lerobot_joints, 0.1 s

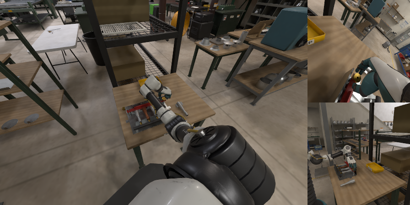R joints 27 24 71 -16 -102 91, 445 -525 77, 0 0 -100, -27 -96 0, 34, tips 15 23 124, 24 71 126, 7 71 125, -10 40 66, -21 39 60. Torso joints 440. Base. Head -42 47. Camera 51 -59 682, 50 -46 -73, -67 -74 0
{"j1.pos": 26.6, "j2.pos": 24.4, "j3.pos": 71.4, "j4.pos": -15.6, "j5.pos": -102.3, "j6.pos": 90.6, "grip.pos": 35, "thumb_x.pos": 14.5, "thumb_y.pos": 22.7, "thumb_z.pos": 124.1, "index_x.pos": 24.1, "index_y.pos": 71.2, "index_z.pos": 125.5, "middle_x.pos": 6.5, "middle_y.pos": 71.3, "middle_z.pos": 125.1, "ring_x.pos": -10.0, "ring_y.pos": 40.2, "ring_z.pos": 66.0, "little_x.pos": -21.4, "little_y.pos": 38.9, "little_z.pos": 59.5, "t1.pos": 439.6, "forward.pos": 0.0, "left.pos": 0.0, "turn_left.pos": 0.0, "pan.pos": -42.4, "tilt.pos": 47.0}

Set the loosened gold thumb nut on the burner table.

{"j1.pos": 26.6, "j2.pos": 24.4, "j3.pos": 71.4, "j4.pos": -15.6, "j5.pos": -102.2, "j6.pos": 90.5, "grip.pos": 29, "thumb_x.pos": 14.5, "thumb_y.pos": 27.7, "thumb_z.pos": 124.1, "index_x.pos": 24.0, "index_y.pos": 65.2, "index_z.pos": 125.5, "middle_x.pos": 6.5, "middle_y.pos": 66.3, "middle_z.pos": 125.1, "ring_x.pos": -10.0, "ring_y.pos": 40.3, "ring_z.pos": 66.2, "little_x.pos": -21.4, "little_y.pos": 39.1, "little_z.pos": 60.1, "t1.pos": 439.6, "forward.pos": 0.2, "left.pos": 0.1, "turn_left.pos": 0.0, "pan.pos": -42.4, "tilt.pos": 47.0}
